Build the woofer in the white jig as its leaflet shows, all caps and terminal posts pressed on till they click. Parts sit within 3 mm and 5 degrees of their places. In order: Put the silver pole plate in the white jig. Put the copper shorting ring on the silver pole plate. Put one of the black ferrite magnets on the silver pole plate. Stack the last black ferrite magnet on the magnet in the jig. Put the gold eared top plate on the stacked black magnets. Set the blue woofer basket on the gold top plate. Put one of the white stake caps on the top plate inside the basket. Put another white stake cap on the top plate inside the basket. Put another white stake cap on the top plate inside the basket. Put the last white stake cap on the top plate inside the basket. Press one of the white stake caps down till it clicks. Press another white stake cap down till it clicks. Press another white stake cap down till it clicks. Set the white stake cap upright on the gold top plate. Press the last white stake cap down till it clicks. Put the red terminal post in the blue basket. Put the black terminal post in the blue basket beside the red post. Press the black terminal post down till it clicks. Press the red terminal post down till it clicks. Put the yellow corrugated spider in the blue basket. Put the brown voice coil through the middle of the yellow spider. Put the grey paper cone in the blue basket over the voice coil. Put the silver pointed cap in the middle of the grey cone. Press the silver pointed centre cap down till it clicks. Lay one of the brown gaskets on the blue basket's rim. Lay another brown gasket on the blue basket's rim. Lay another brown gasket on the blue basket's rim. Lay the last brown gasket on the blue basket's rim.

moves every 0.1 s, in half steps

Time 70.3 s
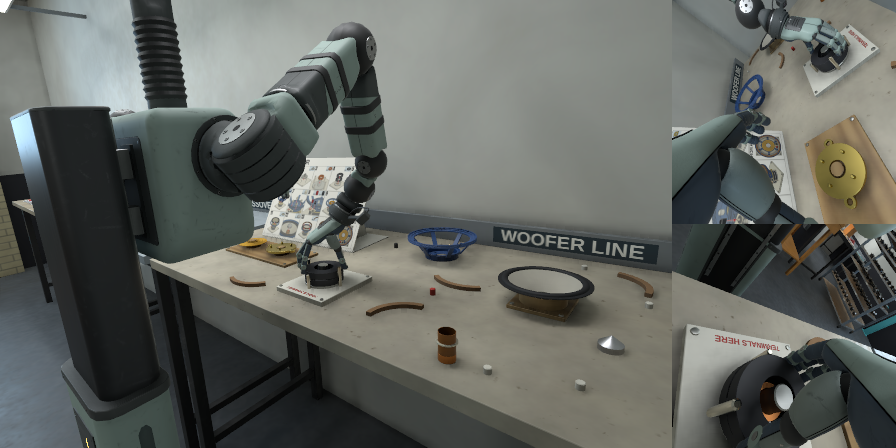C514 R486576461501600497400501497080t512490603i517585605m503586605r489584603e508465437 L444546529500600500408500539080t513531589i518390590m503389591r489393591e358487521

Rt501500500i500499500m500499500r500499500 L503504495500514500500t500494506i500507506m500509507r500504504
Rt500499500i500501500m500501500r500501500 L504510495498522499500t500491508i500510508m500511509r500509507
R501498498i500501500 L505516494498528499500t500490507i500506505m500505504r500505503
Rt500501500i500501500m500501500r500502500 L508522493498532499500t500493504i500506504m500505503r500505503
Rt500500499i500501500m500501500r500502500 L508524493496534498500t500499501m500502501
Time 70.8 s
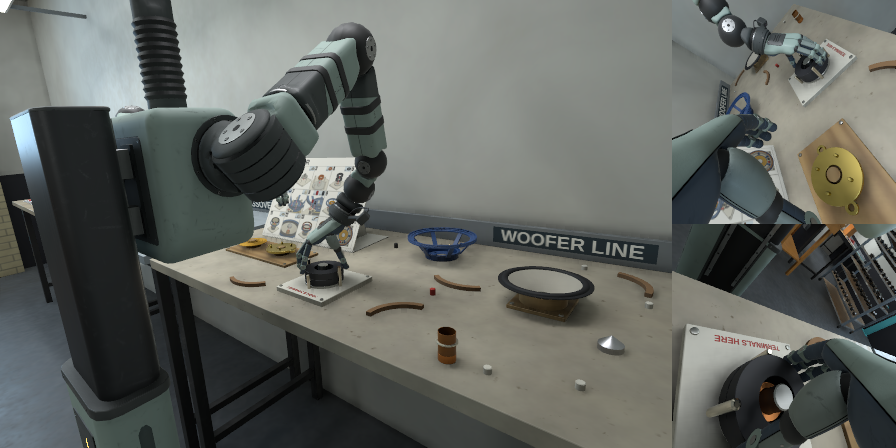C514 R486576461501600497400500497080t513487602i518588605m503588605r489585603e508466437 L446549528500600499418501557080t513520598i518399598m503400599r490400596e364484523

R500492496t500496497i500504498m500506498r500506499 L508526493496536498500t500495502i500509504m500506502
R500480496t498492495i500510494m500509496r500511496 L508528493497536501500t500504497i500502501m500501501
R507472495500504500500t500493496i500508495 L508528493497538501500t500500499
R519466489500512500500t500498499i500507496 L508528493497538501500t500496501i500501500m500501500
R532464484502520501500t503501501i500503497 L509528491497536501500t500484506i500508503m500505501
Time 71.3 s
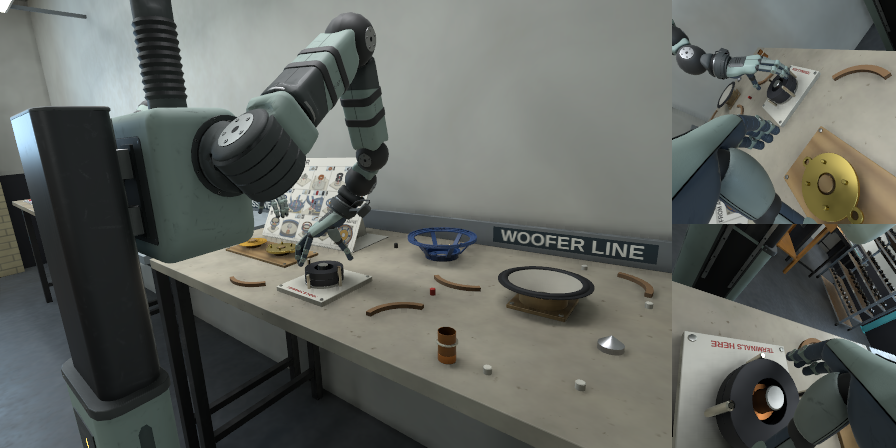C514 R488571460501600497400501501080t512480598i518594602m503597602r489596599e508462433 L448557527499600495442504581080t513519598i518404600m503403601r490402598e378481527

R543464479502526501500 L509528491497536501500t500500501i500499500m500499500
R551464476502530501500 L508528493496536500500t500497501i500501500m500501500
R557462474500534500500t499500500i500503498 L508528493497536501500t500507497i500495498m500497499
R558462472500536500500t498500500i500503498 L508528493497536501500
R559464473500536500500i500503498 L508528493497534501500t500505498
